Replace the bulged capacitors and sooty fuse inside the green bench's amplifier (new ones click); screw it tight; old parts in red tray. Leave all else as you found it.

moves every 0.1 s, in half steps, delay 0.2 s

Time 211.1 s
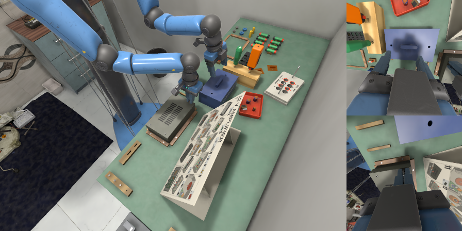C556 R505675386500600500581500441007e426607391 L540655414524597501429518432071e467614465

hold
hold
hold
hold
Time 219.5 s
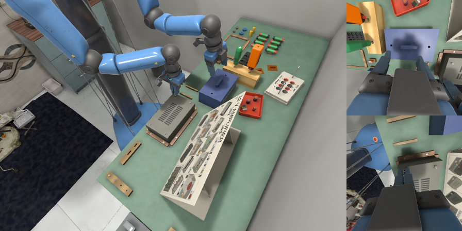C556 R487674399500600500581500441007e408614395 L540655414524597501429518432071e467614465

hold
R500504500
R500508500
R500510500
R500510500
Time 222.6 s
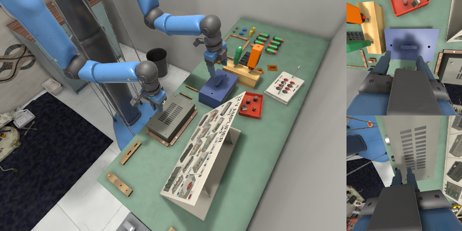C556 R466667367500600501581501441017e391616392 L540655414524597501429518432071e467614465

R444514414
R444516414
R444520414
R446524413
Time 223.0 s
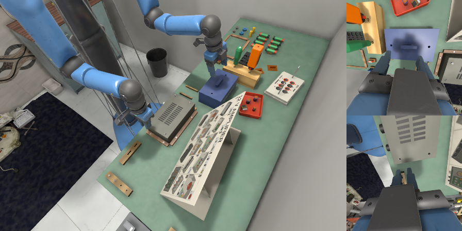C556 R454669349500600501581501441017e388616393 L540655414524597501429518432071e467614465

R446524413
R446526413
R446528413
R444528414
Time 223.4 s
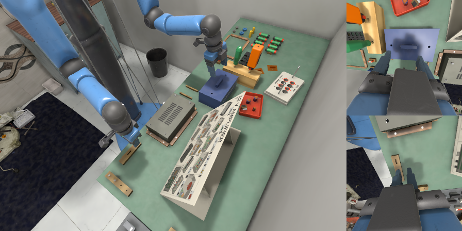C556 R442674330500600501581501441017e389616390 L540655414524597501429518432071e467614465

R445528416
R447530419
R452530426
R468532447
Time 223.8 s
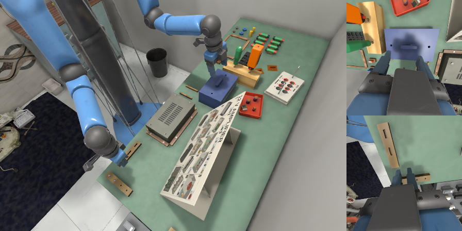C556 R430680312500600501581501441017e392615382 L540655414524597501429518432071e467614465

R483534473
R494530489
R499520498
R500510500
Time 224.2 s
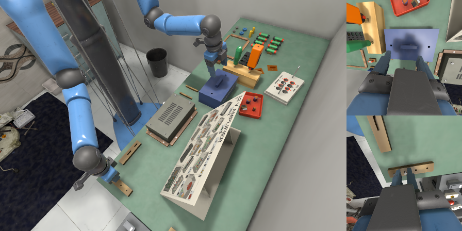C556 R422687300500600501581501441017e394614373 L540655414524597501429518432071e467614465

hold
hold
R500498500500500500483
hold
hold
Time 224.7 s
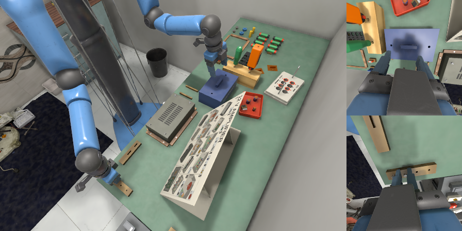C556 R422690300500600500581500441017e394614373 L540655414524597501429518432071e467614465

hold
hold
hold
R500492500
R500482500
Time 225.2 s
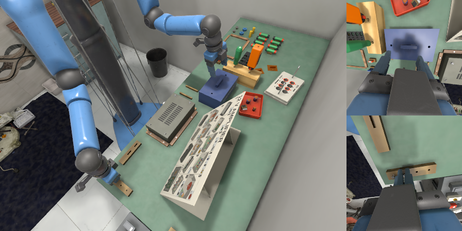C556 R422690300500600500581501441007e394614373 L540655414524597501429518432071e467614465

R500468500
R505460504
R523462522
R544466540
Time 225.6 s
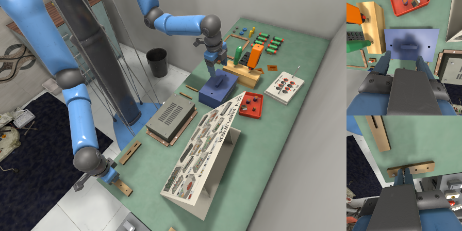C556 R422686300500600500581500441007e394614374 L540655414524597501429518432071e467614465

R559470553
R569470559
R571470562
R573468561
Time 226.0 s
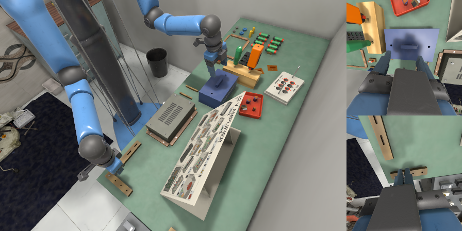C556 R431678307500600500581500441007e394615378 L540655414524597501429518432071e467614465

R574468560
R574470560
R574474560
R575478562
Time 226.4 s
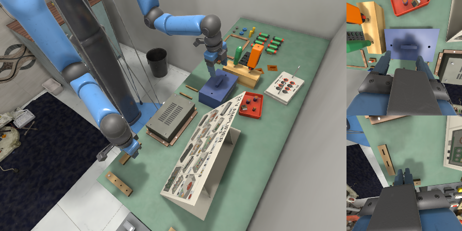C556 R447671321499600500581500441007e396615382 L540655414524597501429518432071e467614465

R576484564
R575490562
R569498559
R559506553
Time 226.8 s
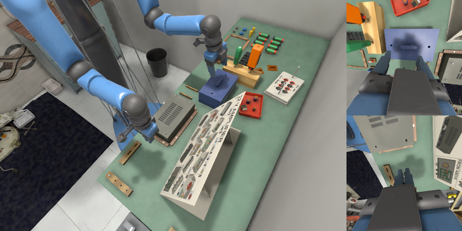C556 R463667335499600500581500441007e400615383 L540655414524597501429518432071e467614465

R538518534
R517528516
R505528504
R500524500
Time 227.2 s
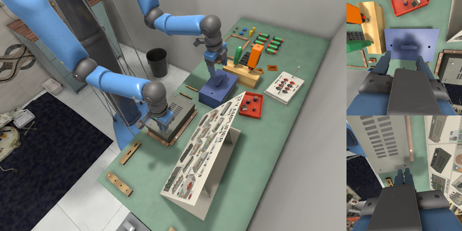C556 R476668346499600500581501441007e406614383 L541655414524597501429518432071e467614465

R500514500
R500506500
hold
hold
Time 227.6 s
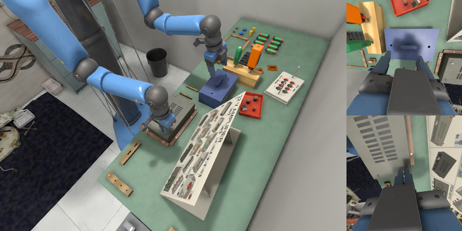C556 R476673346500600501581501441007e406614383 L540655414524597501429518432071e467614465

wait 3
R498502501
R499506503
R499508503
R500508500
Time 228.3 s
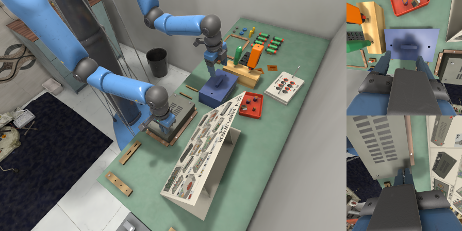C556 R476674346500600500581501441007e406614383 L540655414524597501429518432071e467614465

R500508500
R500508500
hold
hold
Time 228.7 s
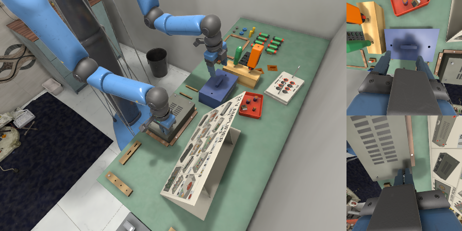C556 R476676346500600500581501441007e406614383 L540655414524597501429518432071e467614465

hold
R500504500
R500506500500500500510
hold
R500500500
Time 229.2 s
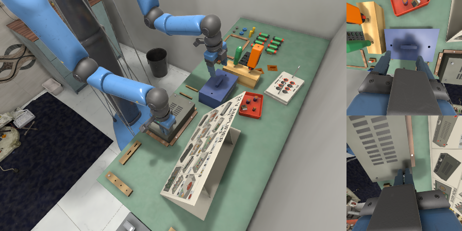C556 R476677347500600500581501441007e406614383 L540655414524597501429518432071e467614465

hold
hold
hold
R500486500
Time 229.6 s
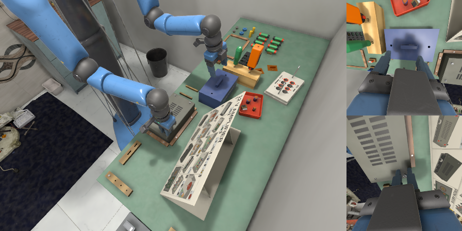C556 R476677346500600500581501441017e406614383 L540655414524597501429518432071e467614465

R496472497
R478468484
R456470471
R435480457
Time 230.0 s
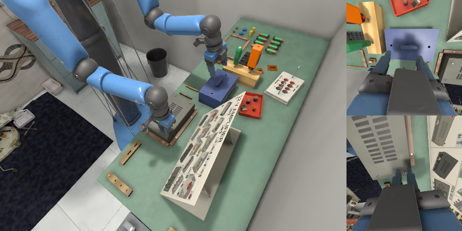C556 R476673346500600500581500441017e405614383 L540655414524597501429518432071e467614465

R420492447
R415504441
R415514441
R417520444
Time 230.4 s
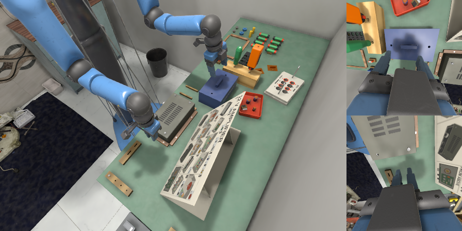C556 R461670336500600501581500441017e399615384 L540655414524597501429518432071e467614465

R417524444
R417528444
R417528444
R417530444
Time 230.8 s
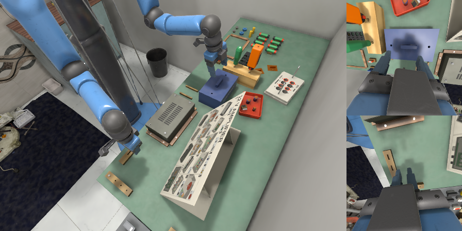C556 R442675323500600501581500441017e393616385 L540655414524597501429518432071e467614465

R419530445
R422528446
R429526451
R451530467
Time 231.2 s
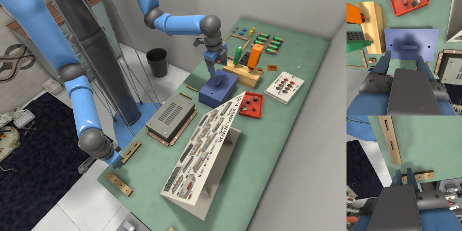C556 R424681311500600501581500441017e391616384 L540655414524597501429518432071e467614465

R476534483
R493530495
R500520500
R500510500
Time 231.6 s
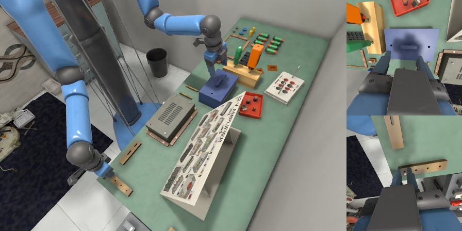C556 R415688305500600501581501441017e391615380 L540655414524597501429518432071e467614465

R500502500
hold
R500500500500500500482
hold
hold
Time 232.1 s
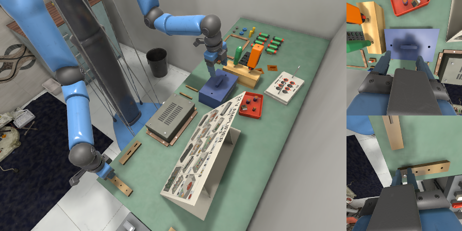C556 R415690305500600501581501441017e391615379 L540655414524597501429518432071e467614465

hold
hold
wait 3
R500490500 L508494503499492498500
R501478502 L516488505498484496500
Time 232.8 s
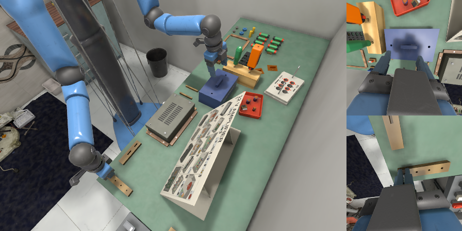C556 R415690305500600501581501441007e391615379 L540655414524597501429518432071e467614465

R502464504 L528482510495476496500
R506456508500502500500 L536478513493470495500
R526458532500508500500 L539474514493468495500
R547466556500514500500 L540472513495466494500
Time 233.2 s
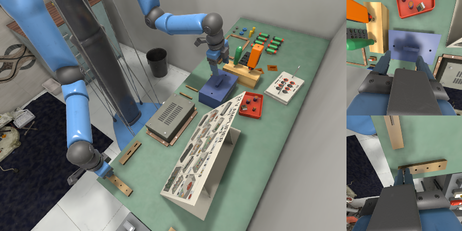C556 R415686305500600500581500441007e391615380 L544653415526597502437519424071e469613464

R558468573500516500500 L540472513495466494500
R564466579500518500500 L540472513495466494500
R565466581500518500500 L540472511495466494500
R567466580500518500500 L540472511495466496500
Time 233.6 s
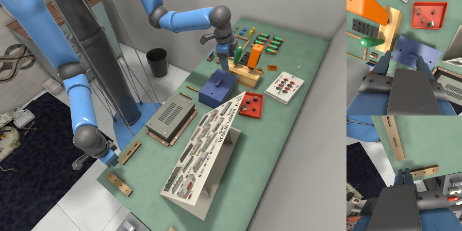C556 R424677316499600500576500435007e389616388 L553647418529596505459517410071e474611462

R567468580502518499500 L537472510494466497500
R567472580502520499500 L539472509494466497500
R568478582502520499500 L539474509495466496500
R569482584502520499500 L537476510497466495500
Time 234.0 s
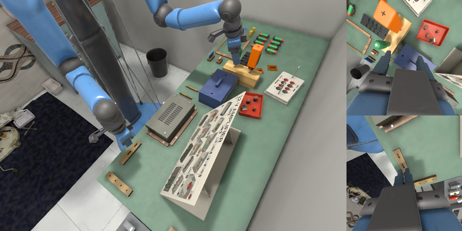C556 R439670334499600499566500425007e386616394 L561641421531595508484514402071e480609459

R565492581502520499500 L535478511495466496500
R559504573503518496500 L535478511495468496500
R541518549503512496500 L534480509495466496500
R522528525502506499500 L532482510495466496500
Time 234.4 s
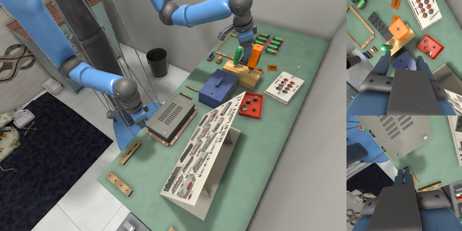C556 R453666352499600499554500416007e386616394 L570636423531594513511510401071e487605456

R507532510 L531484511497466495500
R501528502 L528488510497466495500
R500518500 L526492511495466496500
L524494512496466497500
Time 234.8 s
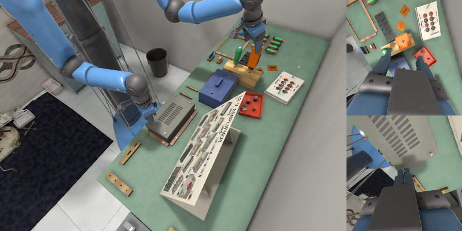C556 R459671359500600500549501413007e387616393 L577632425530594518536507407071e494601454

L525496514498466496500
L524500515498466496500
L519506515498466496500
L516508514498468496500
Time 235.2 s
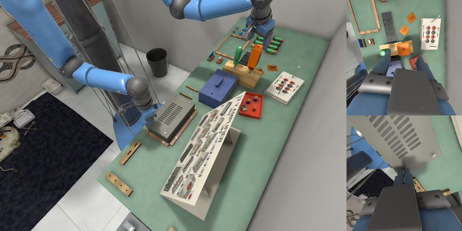C556 R459674359500600501549501413007e387616393 L583631428527593524559503420071e500597452

L511508512498474496500
L506506508498482496500
L505502504
L501500502500498500500
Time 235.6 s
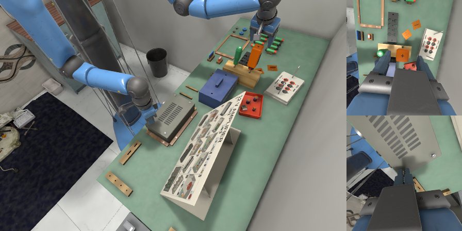C556 R459674359500600501549501413007e387616393 L586633431523593529577501436071e504593451

hold
L500500500
hold
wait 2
R498504501
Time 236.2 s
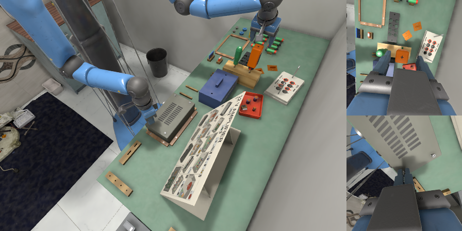C556 R459674359500600501549501413007e387616393 L587633431522593529579500439071e505593451

R497508499
R497508499
R500508500
R500510500
R500508500
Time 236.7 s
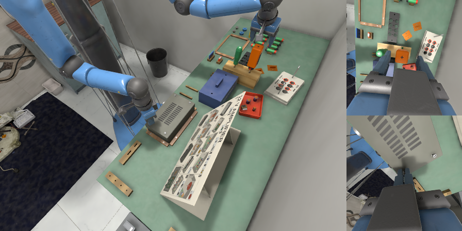C556 R459675359500600501549501413007e387616393 L587633431522593529579500439071e505593451

R498504501
hold
R500500500
hold
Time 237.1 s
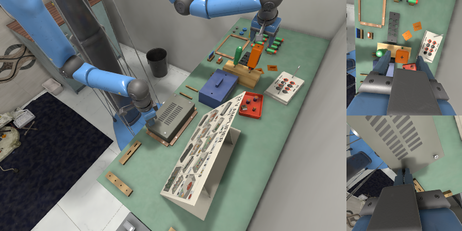C556 R459677359500600501549501413007e387616393 L587633431522593529579500439071e504593451

hold
hold
R500502500
R500506500500500500510
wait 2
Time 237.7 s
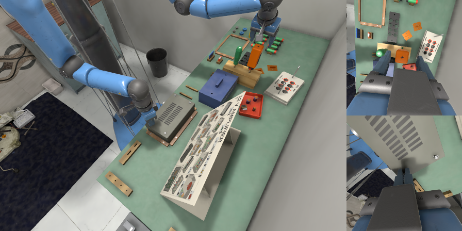C556 R459677359500600501549501413007e387616393 L587633431522593529579500439071e504593451

hold
hold
hold
hold
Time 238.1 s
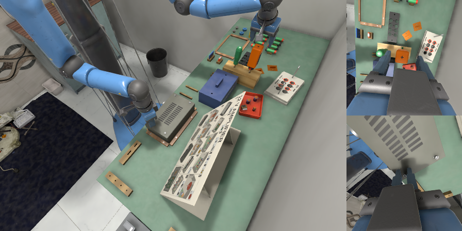C556 R459678359500600501549501413017e387616393 L587633431522593529579500439071e504593451

hold
R498486501 L500514504500500500496
R499472503501502497511 L500530509502500499495
R505466513503504489500 L498544510
R509466527506504481527 L498554505
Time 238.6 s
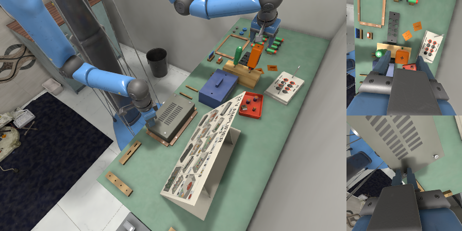C556 R459676359500600501549500413017e387616393 L587635432522593529579500439071e504593451

R515468537509506475500 L499558503
R517472545514508470521 L500554500
R518474547515508468500 L500546500
R517474545514510466510 L500534500499500498460
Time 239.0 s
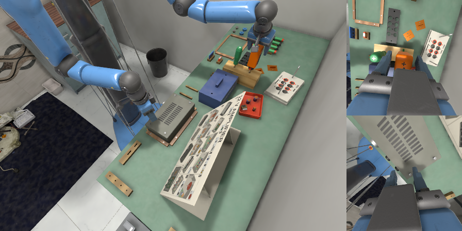C556 R461669365516599506545498411051e381616396 L587647433523593530579500439066e503595452

R517472545514510466500 L500518500499500498460
R517470545512508467506 L498506501500500500460
R517470545512508467500 L498500501500500500460
R517472545514508466503 L500498500500500500490
